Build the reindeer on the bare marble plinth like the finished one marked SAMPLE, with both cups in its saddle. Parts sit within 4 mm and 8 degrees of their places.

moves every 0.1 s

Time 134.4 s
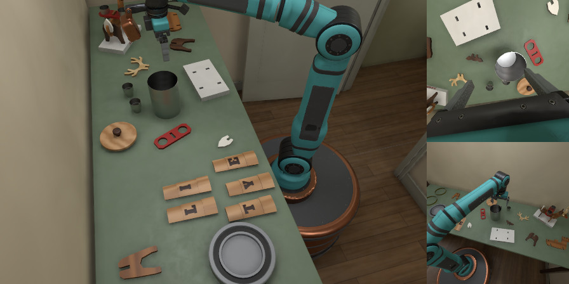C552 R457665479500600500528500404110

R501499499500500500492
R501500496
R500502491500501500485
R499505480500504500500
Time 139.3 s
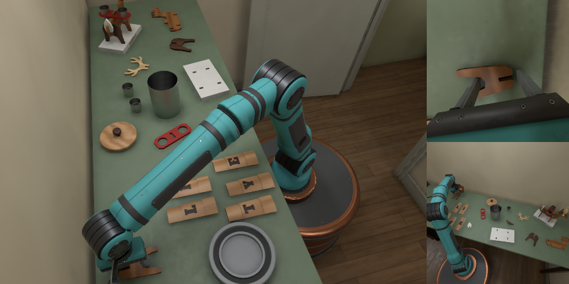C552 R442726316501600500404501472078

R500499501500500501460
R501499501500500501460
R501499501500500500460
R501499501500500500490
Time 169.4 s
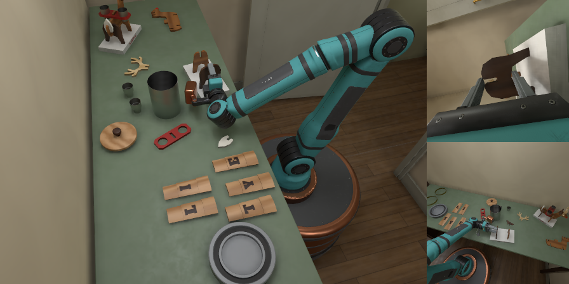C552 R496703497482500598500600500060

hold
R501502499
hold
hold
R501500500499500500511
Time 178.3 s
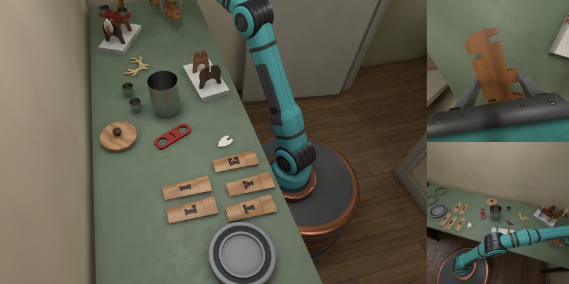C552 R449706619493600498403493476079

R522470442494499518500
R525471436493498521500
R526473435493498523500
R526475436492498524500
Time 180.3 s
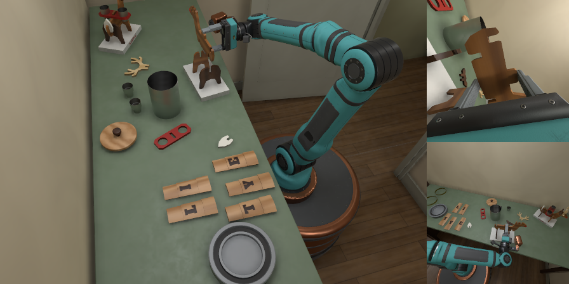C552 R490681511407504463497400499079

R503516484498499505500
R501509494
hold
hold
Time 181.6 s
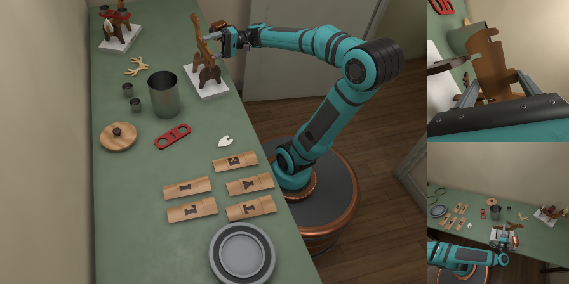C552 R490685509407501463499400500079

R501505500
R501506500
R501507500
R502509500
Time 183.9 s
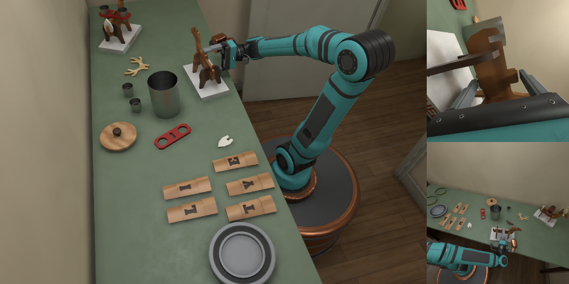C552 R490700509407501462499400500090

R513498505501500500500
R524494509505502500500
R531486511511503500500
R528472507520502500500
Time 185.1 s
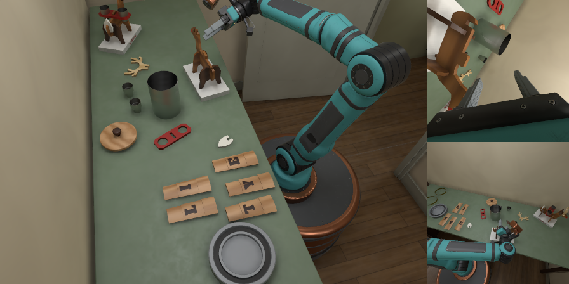C552 R490669506420538454511433426069

R463478493528479498500
R459486496527478497500
R456495498526478497500
R454505502525477497500
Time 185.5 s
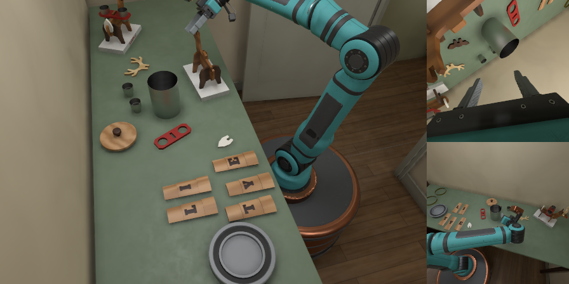C552 R478664505433555450528457414069

R454514504525477496500
R456521507525477495500
R457527509524477495500
R459531510524477495500
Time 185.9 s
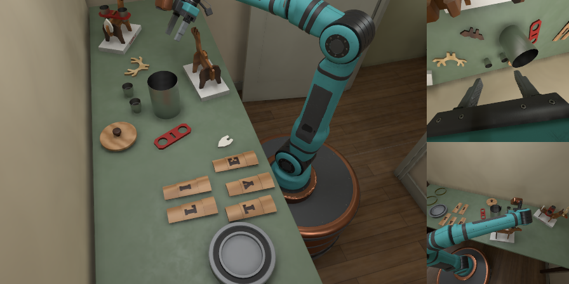C552 R459673508454576455554483417069

R460535511523476494500
R462537512523476494500
R462539513522476493500
R462540513521475493500
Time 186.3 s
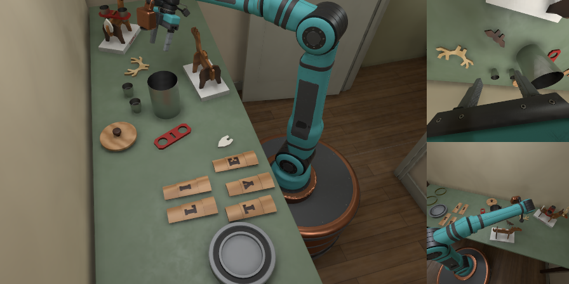C552 R445686512472590467575499434069

R462541513520475492500
R460542513519475492500
R458542512518475492500
R455540510517476492500
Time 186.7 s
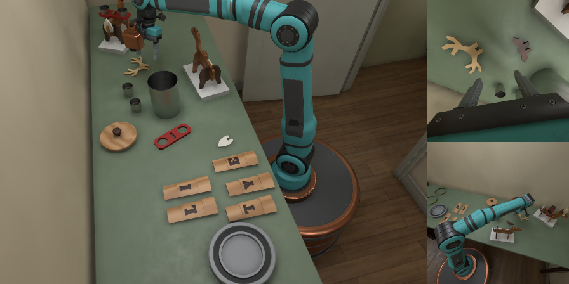C552 R430702517490598483592503461069

R452537508515477493500
R454529504513480494500
R459521501511483496500
R469510499508488498500
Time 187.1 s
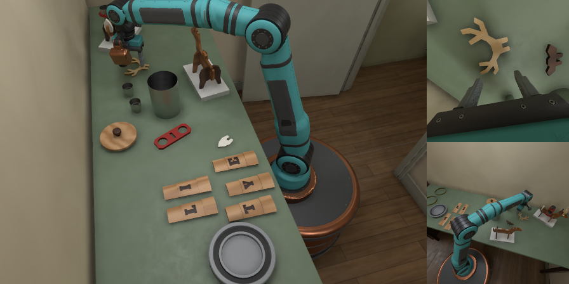C552 R414712519500600497599499485069

R479504498505493500500
R490500499
hold
R500498499
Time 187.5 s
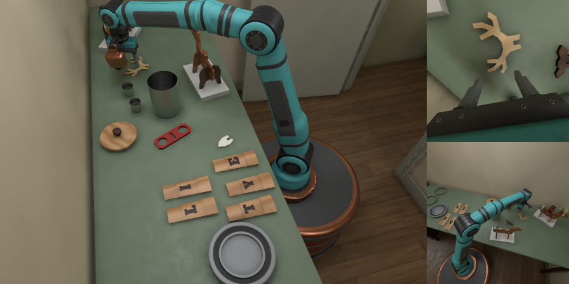C552 R410713519500600500599500489069

R501499499500500500500
hold
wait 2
R501508500
R501517500500499500500
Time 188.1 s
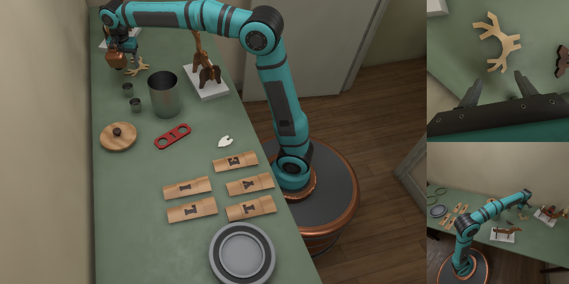C552 R410713519500600500599500489069

R501524500
R501523499
R501519499
R501515499
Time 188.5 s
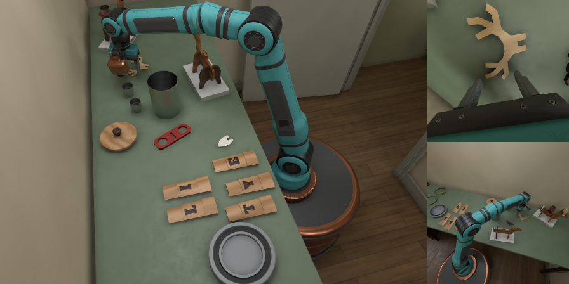C552 R410721519500600500599500490069

R501510499
R501506499
R501502499
hold
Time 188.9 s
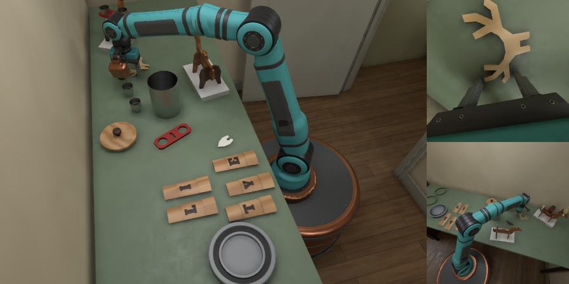C552 R410726518500600500599500490069

R501499500
R501499500500500501460
R501499500500500501460
R501498499500500500460
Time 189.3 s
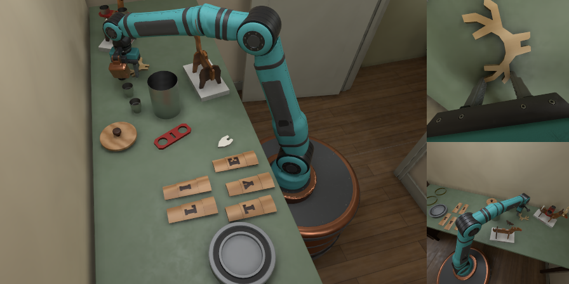C552 R410726519500600500599500490052

R501498499500500500490
R501498499500500500490
R501494500500500500490
R501490500
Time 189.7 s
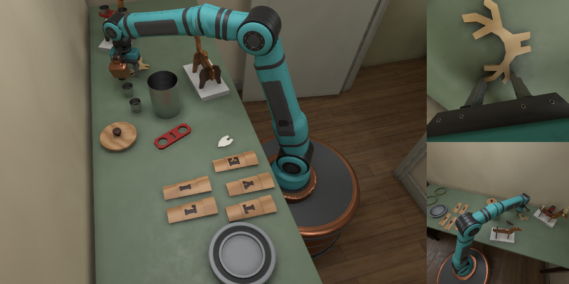C552 R410726519500600500599500490052

R501482500
R501476499
R502470499
R501470499
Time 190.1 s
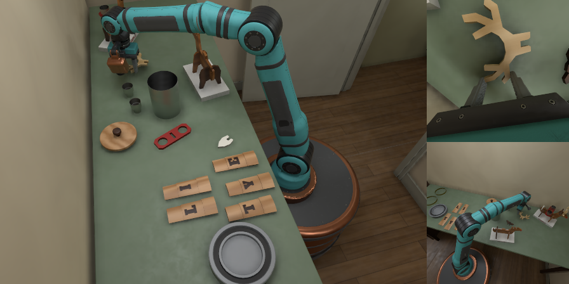C552 R410720519500600500599500490052

R501478499
hold
hold
R501498500
hold
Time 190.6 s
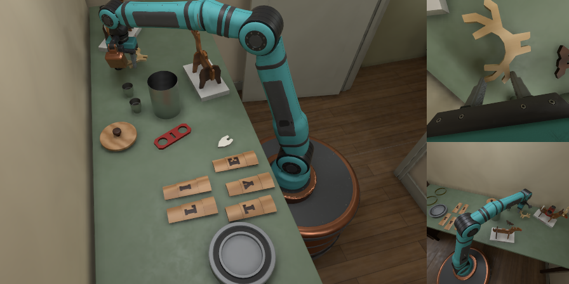C552 R410713518500600500599500490052

R502497500
R502493499501501501500
R503486498502502503500
R509477494505504507500
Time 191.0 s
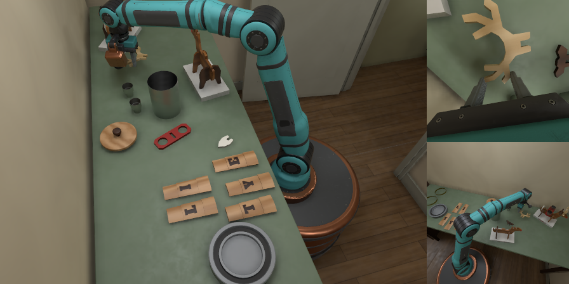C552 R410711518498600501599502488052

R517471490509507512500
R526466487513510517500
R532466487516513521500
R534466490517514523500
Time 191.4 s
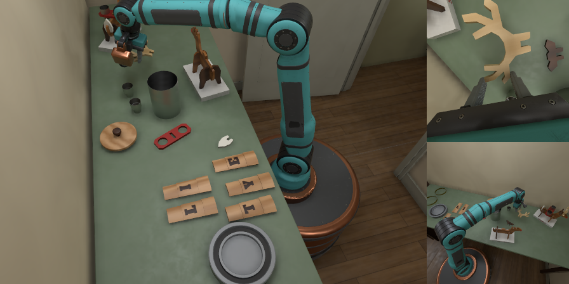C552 R419700514480596518594524478052

R534467493517515524500
R532468497517514523500
R530469499517514522500
R528469502516513521500
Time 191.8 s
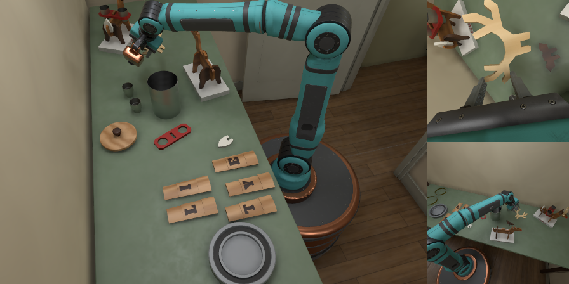C552 R430689513460581543579554470052

R526470504515513521500
R525471505515512520500
R524472506514512519500
R523472507514511518500
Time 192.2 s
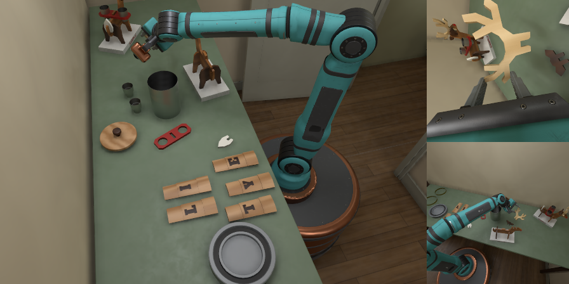C552 R438680515451561562559576472052

R523472509513511518500
R524471510514511518500
R525471511514512518500
R527470512514512518500
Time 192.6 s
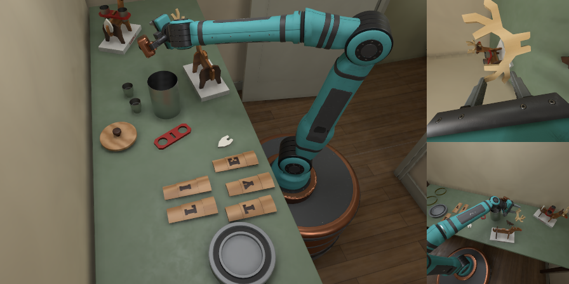C552 R446670519450539577537590479052

R530469513514512519500
R534468515515512519500
R538470516515512519500
R539476514513511517500
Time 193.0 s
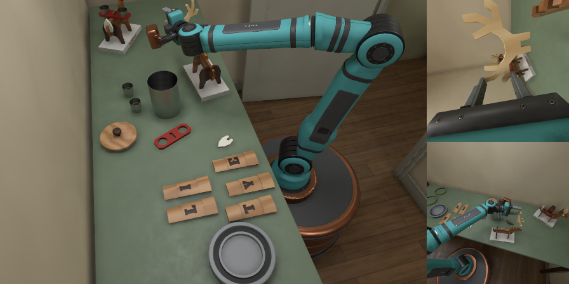C552 R458660524456513589513599492052

R537484511511509514500
R530491506508507510500
R522496503505505507500
R512499501
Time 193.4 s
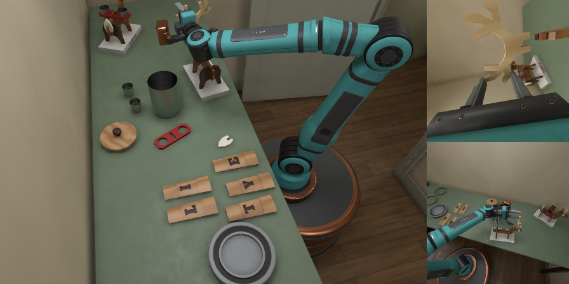C552 R468657526462500593501600500052

hold
hold
hold
R502502500500499500500
R503505499500498500500
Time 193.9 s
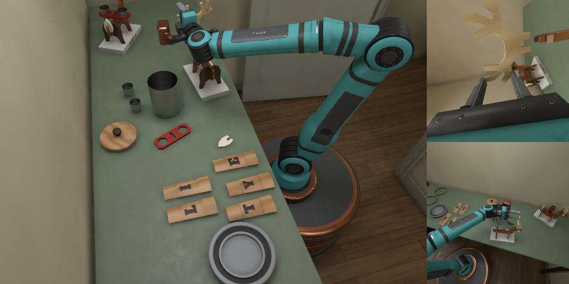C552 R468657527463500593500600501052

R503507499
R502506499
R501506500
R501506500
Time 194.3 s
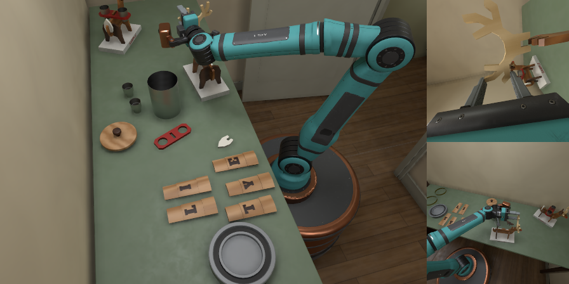C552 R469660526461500592500600501052

R501510500
R501514500
R501518500
R501518500
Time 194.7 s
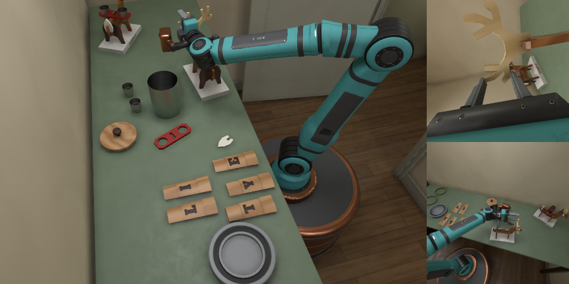C552 R469664526461499592500600501052

R501514500
R501509500
R501504500
hold
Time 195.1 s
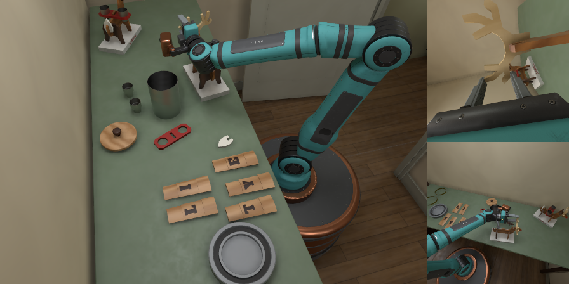C552 R469669526461499592500600501052

hold
R501499500500500500511
hold
hold
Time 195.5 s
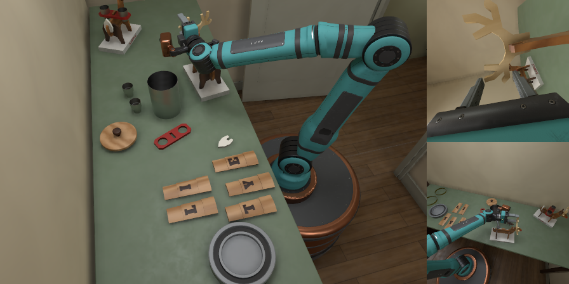C552 R469669526461499592501600501063

R502499500
hold
hold
R501499500
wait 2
R503499495
R506499488499500500500
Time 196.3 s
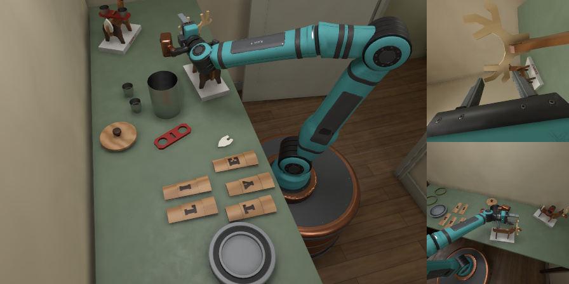C552 R469669526461499592501600501063

R509500480496502499500
R509502475493504498500
R503506474487507495500
R494511476482509493511
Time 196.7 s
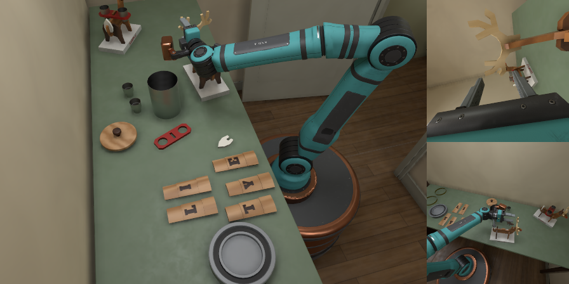C552 R471669519464505593502600495063

R485515483477511492500
R480518489475512491513
R479520495474513490500
R480521498474513490512
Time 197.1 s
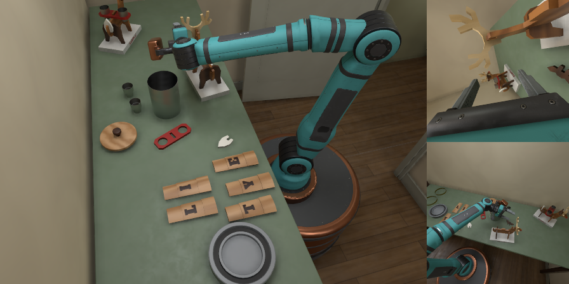C552 R465676513480537591510593464085

R481522499473513490500
R483522500472513490511
R484523500472514490500
R486524500472514490500
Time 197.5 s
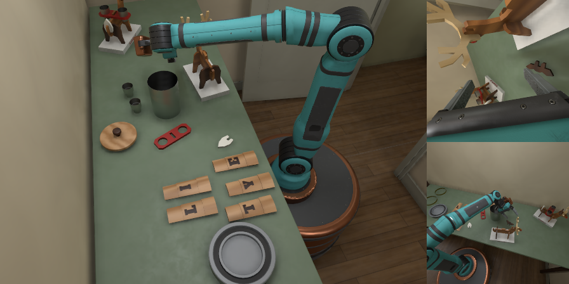C552 R459683513498563577513577438108

R487526499472514490500
R489527498471514490500
R490528497471514489500
R491529497471515489500
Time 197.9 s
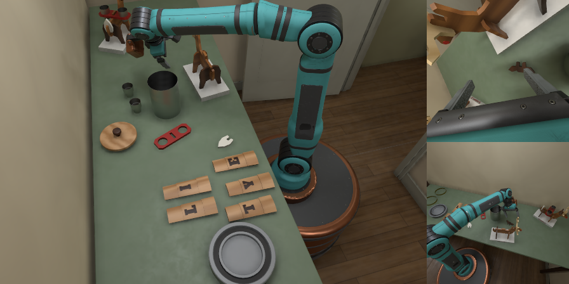C552 R454693513518585550507549413108

R493531496472515489500
R494532495473514490500
R496530493476512491500
R496526493480510493500
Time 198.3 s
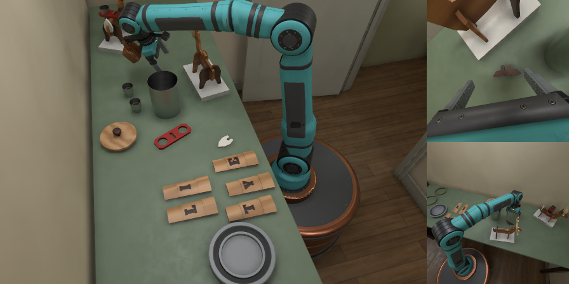C552 R451706512537592510494514401108

R497520494486507495500
R498514495491504497500
R500507497496502498500
hold
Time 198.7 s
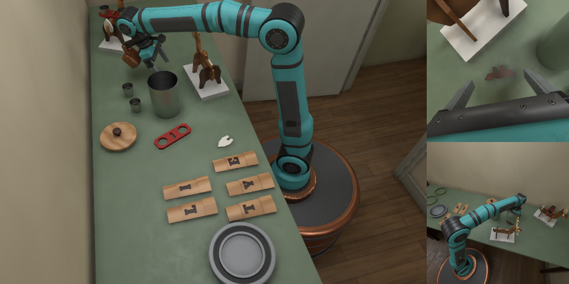C552 R450712510542591495488500401108

R501499499
hold
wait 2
R503508499
R505517499
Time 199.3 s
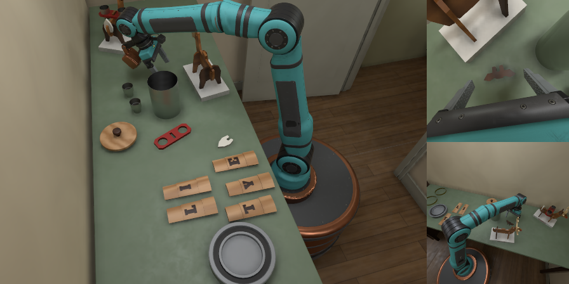C552 R450713510542591495488500401108

R505524499
R505523499
R503520499
R502515499
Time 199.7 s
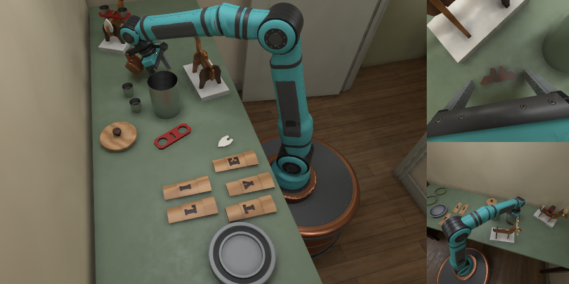C552 R451721510542590495488500401108

R501510500
R501506500
R501503500
hold
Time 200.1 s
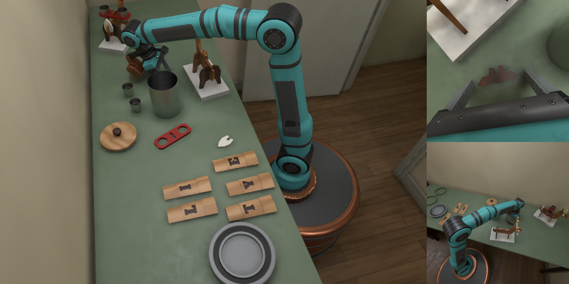C552 R451725510542591495488500401108

hold
R501499499500500501460
R501499499500500501460
R501499499500500500460
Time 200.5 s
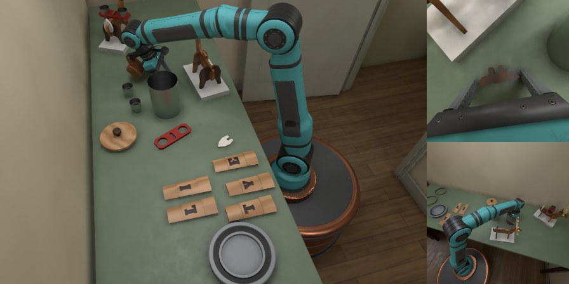C552 R451725510542591495488500401091

R501498500500500500490
R501498500500500500490
R501494500500500500490
R501490499
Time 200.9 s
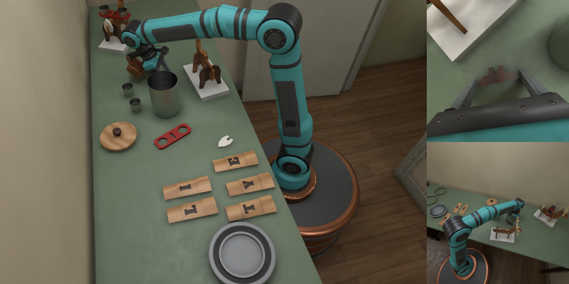C552 R451725510542591495488500401091

R501482499
R502476499
R502471499
R501470500
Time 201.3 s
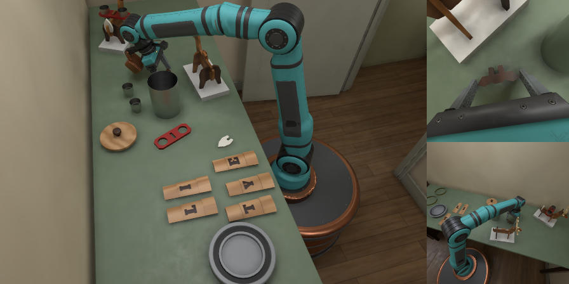C552 R451719510542591495488500401091

R501478499
hold
hold
hold
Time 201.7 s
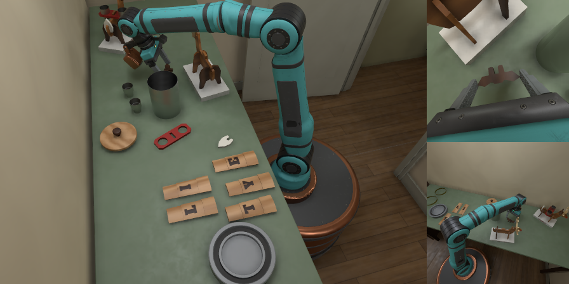C552 R451712510542591495488500401091

R501494500500501501500
R502488499502502503500
R504478498505504507500
R508472495509507512500
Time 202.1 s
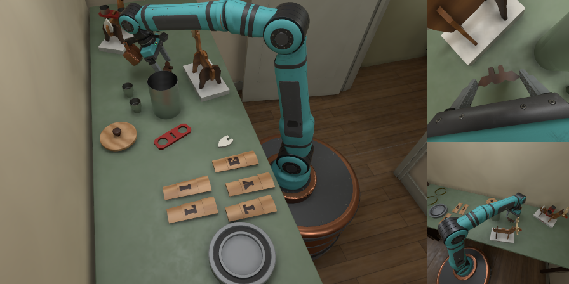C552 R451708509538593497484503401091

R512467493512510517500
R516465492515513521500
R519466492517514523500
R520468493518515524500
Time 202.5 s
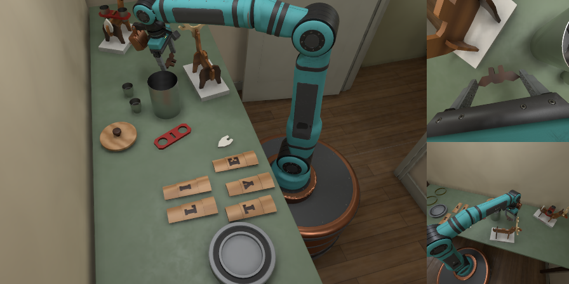C552 R456698507518598508470513406091

R521470495519515525500
R521471497518514525500
R521472499518514524500
R522472501518514524500
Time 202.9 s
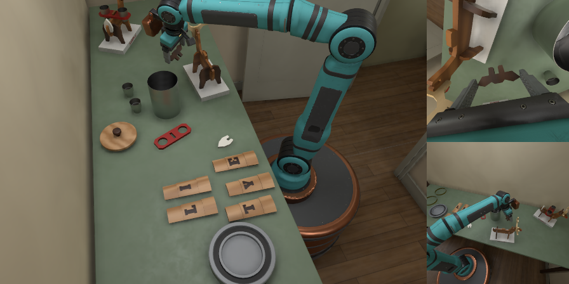C552 R463688506492595529448521417091

R522473503518514523500
R523473505517514523500
R523474508517514522500
R523474512517514522500
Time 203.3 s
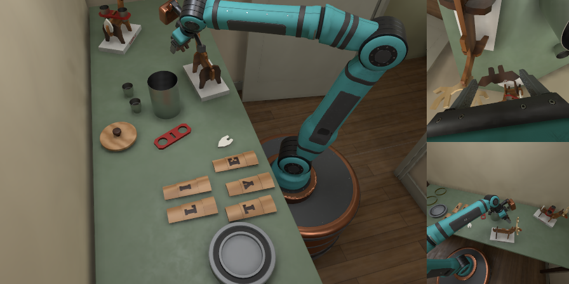C552 R471678508473579554427519435091

R524475516517513522500
R524476521516513522500
R523478527516513521500
R520481531515512519500
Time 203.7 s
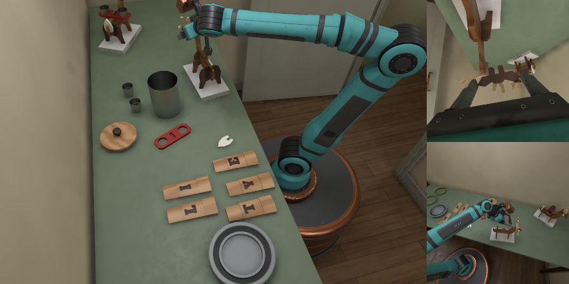C552 R479670515465561571415511449091

R517487532513510516500
R514492528510508513500
R511497521507506509500
R508499513505504506500
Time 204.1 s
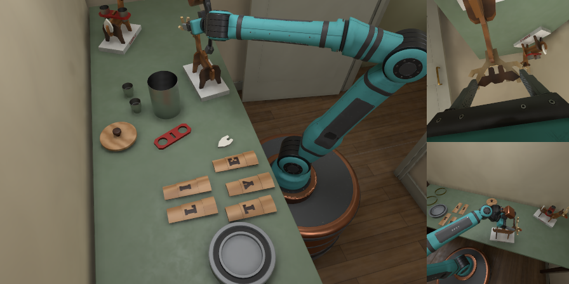C552 R484667525464544582408501460091

R505500506
R503500502
hold
hold
hold
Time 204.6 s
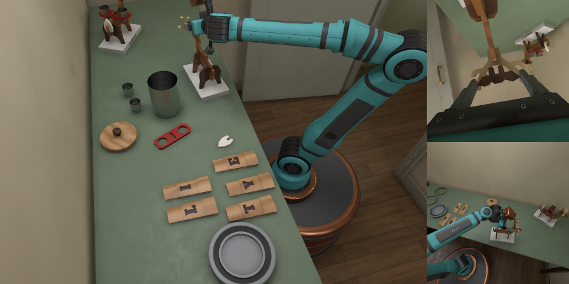C552 R485667526465542584408501461091

R501502501500501500500
R500504501500502500500
R500506501
R501506501499502500500
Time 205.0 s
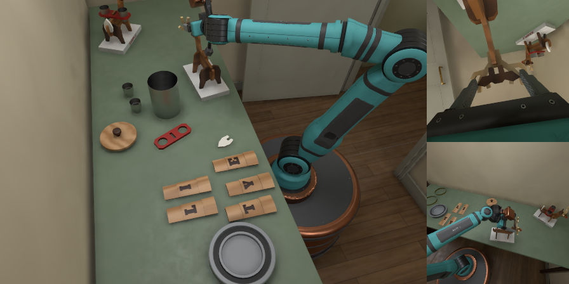C552 R484669526466542584407501462091

R502506501
R501507500
R501510500
R501514500
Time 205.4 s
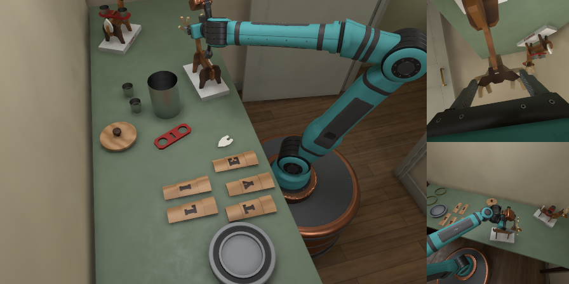C552 R484672526467543584407500463091

R501517500
R501518500
R501515500
R501509500
